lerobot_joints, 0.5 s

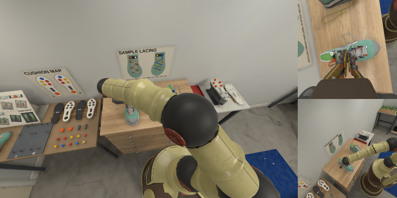R joints -40 -16 63 74 -25 59 152, 492 260 1080, 27 -25 -93, -94 12 -30, 2. Torso joints 251. Camera 43 189 1731, 57 -10 -82, -16 -99 1
{"j1.pos": -39.8, "j2.pos": -16.5, "j3.pos": 63.4, "j4.pos": 74.2, "j5.pos": -25.1, "j6.pos": 58.6, "j7.pos": 152.4, "grip.pos": 1, "t1.pos": 250.5}

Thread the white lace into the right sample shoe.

{"j1.pos": -39.8, "j2.pos": -16.6, "j3.pos": 63.4, "j4.pos": 74.3, "j5.pos": -25.0, "j6.pos": 58.3, "j7.pos": 152.4, "grip.pos": 0, "t1.pos": 250.5}
